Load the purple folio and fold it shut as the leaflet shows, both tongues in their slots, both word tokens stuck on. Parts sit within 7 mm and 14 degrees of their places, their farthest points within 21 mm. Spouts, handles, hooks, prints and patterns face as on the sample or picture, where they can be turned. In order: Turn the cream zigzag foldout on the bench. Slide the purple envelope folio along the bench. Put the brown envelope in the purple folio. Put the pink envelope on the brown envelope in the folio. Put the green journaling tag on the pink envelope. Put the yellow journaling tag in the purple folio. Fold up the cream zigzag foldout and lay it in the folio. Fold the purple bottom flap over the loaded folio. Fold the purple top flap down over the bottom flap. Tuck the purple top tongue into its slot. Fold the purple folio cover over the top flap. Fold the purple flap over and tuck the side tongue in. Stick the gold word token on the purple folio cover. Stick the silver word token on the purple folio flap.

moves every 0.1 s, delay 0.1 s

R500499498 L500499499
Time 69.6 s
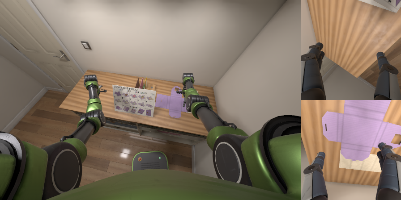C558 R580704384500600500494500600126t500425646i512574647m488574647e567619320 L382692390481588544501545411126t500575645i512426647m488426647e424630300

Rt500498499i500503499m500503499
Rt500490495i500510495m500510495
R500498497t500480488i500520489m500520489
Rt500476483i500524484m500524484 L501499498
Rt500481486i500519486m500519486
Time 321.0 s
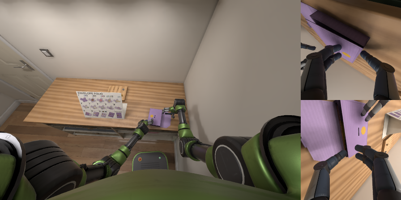C558 R537726358436576512425435513020t500481646i512518647m488518647e557652269 L499739342547567557414548515045t500532645i512469647m488469647e446654243

R494504500
hold
hold
hold
R500492499
R502483499
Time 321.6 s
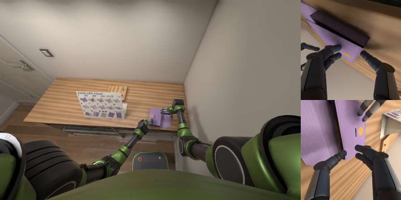C558 R534727358434574512427433513020t500481646i512518647m488518647e557651270 L499739342547567557414548515045t500532645i512469647m488469647e446654243

R507475498500500499500
R514475496500500497500
R525494494498500491500
R535516492497500486500
R541533492496500483500
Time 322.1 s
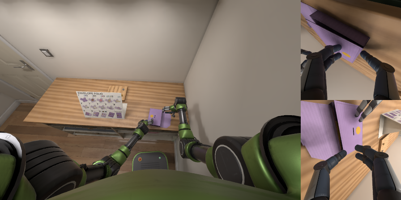C558 R539720357437577511424436514020t500481646i512518647m488518647e557652268 L499739342547567557414548515045t500532645i512469647m488469647e446654243

R541536492497500484500
R533530494498500487500
R523522494499500491500
R513513496500500494500
R507507497
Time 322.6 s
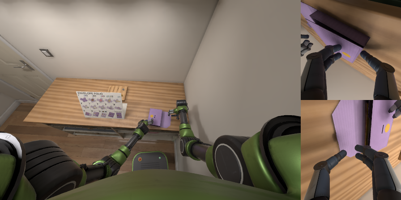C558 R555733354454589508413454516020t500481646i512518647m488518647e558651270 L499739342547567557414548515045t500532645i512469647m488469647e446654243

hold
hold
hold
R500506499
R500513498
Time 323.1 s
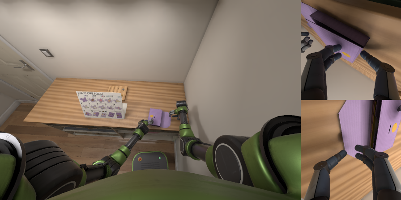C558 R557736354457590508412456516020t500481646i512518647m488518647e558651270 L499739342547567557414548515045t500532645i512469647m488469647e446654243

R500519498
R500519499
R497515500
R494509500
R491504500
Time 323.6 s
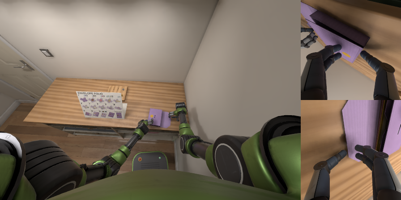C558 R556743354457590508412456516019t500482646i512518647m488518647e558651273 L499739342547567557414548515045t500532645i512469647m488469647e446654243

R491500500t500499500
R491494500
R492485501
R490476501500500502500
R488471501501500505500
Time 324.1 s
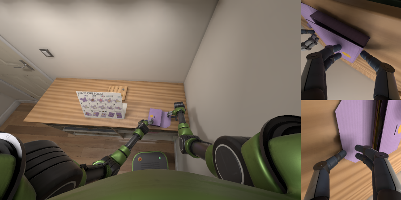C558 R553739355457590508412456516021t500480646i512518647m488518647e557651272 L499739342547567557414548515045t500532645i512469647m488469647e446654243

R483470501502499509500
R479471502502499512500
R475476503502500514500t500503499 Lt500498501
R472481504502500515500
R468489505502500514500 Lt500497500
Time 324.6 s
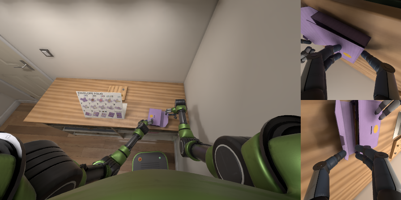C558 R544727357443581510420442514019t500482645i512518647m488518647e557652269 L499739342547568557413548515047t500533646i512469647m488469647e446654243

R468495505502500512500 Lt500497500
R476501503t500499501
R487504501501500504500
hold
R499502499t500499500 Lt500499499
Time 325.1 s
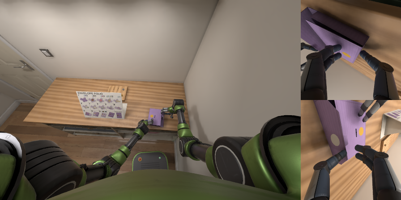C558 R535727358434574511427433513019t500482645i512518647m488518647e557651270 L499739342547567557414548515044t500531646i512469647m488469647e446654243

hold
hold
Lt500501500
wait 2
R500501500499499493500t500502500i500499500m500498500 L502502498501498507500
R501503500498499486500t500506498i500496498m500495498 L504503497502497512500
